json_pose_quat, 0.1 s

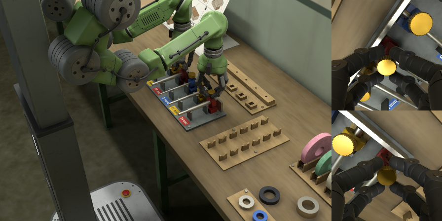R 405 -166 92, -1 0 -100, 66 -76 0, 6, tips 19 -11 147, 18 11 147, -18 11 147, -18 -11 147. L 404 26 92, 0 0 -100, -82 -57 0, 5, tips 18 10 147, 18 -11 147, -18 -11 147, -18 11 147. Base. Camera -245 -1126 1001, 34 68 -65, 88 -48 -4
{"right": {"position": [0.405, -0.166, 0.092], "rotation": [0.000, 0.937, 0.350, -0.003], "gripper": 0.006, "thumb": [0.019, -0.011, 0.147], "index": [0.018, 0.011, 0.147], "middle": [-0.018, 0.011, 0.147], "ring": [-0.018, -0.011, 0.147]}, "left": {"position": [0.404, 0.026, 0.092], "rotation": [0.001, 0.886, -0.464, -0.002], "gripper": 0.005, "thumb": [0.018, 0.010, 0.147], "index": [0.018, -0.011, 0.147], "middle": [-0.018, -0.011, 0.147], "ring": [-0.018, 0.011, 0.147]}, "base": [0.000, 0.000, 0.000]}

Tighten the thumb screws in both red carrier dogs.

{"right": {"position": [0.405, -0.166, 0.093], "rotation": [0.000, 0.937, 0.349, -0.003], "gripper": 0.000, "thumb": [0.019, -0.005, 0.147], "index": [0.018, 0.005, 0.147], "middle": [-0.018, 0.006, 0.147], "ring": [-0.018, -0.006, 0.147]}, "left": {"rotation": [0.000, 0.885, -0.465, -0.002], "gripper": 0.000, "thumb": [0.018, 0.006, 0.147], "index": [0.018, -0.006, 0.147], "middle": [-0.018, -0.005, 0.147], "ring": [-0.018, 0.006, 0.147]}}
